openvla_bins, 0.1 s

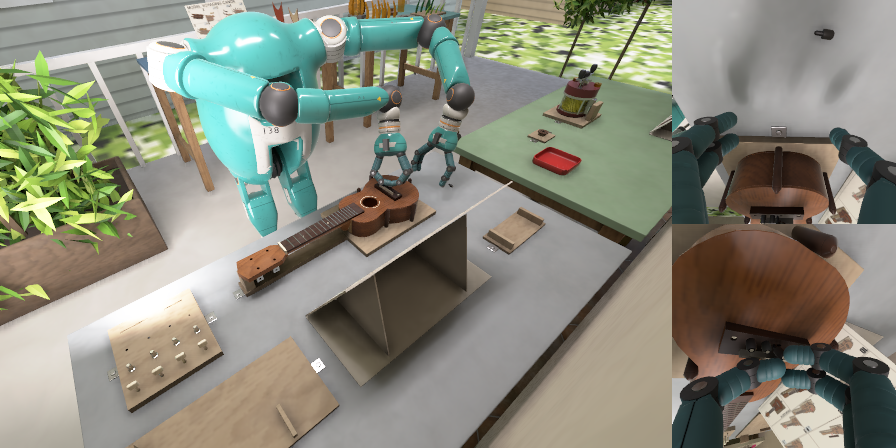R 158 -106 922, 8 97 23, 90 3 -43, 0, tips 0 -7 129, 12 8 130, -12 5 129. L 293 -156 1018, -21 82 53, 58 54 -61, 89, tips 0 54 145, 12 -53 147, -12 -53 147. Base. Camera 646, -3 -73 -68

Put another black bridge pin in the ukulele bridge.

128 128 128 128 128 128 0 128 128 128 128 128 128 128 128 128 128 128 128 128 128 128 181 128 128 128 128 128 128 128 128 128 128 128 128
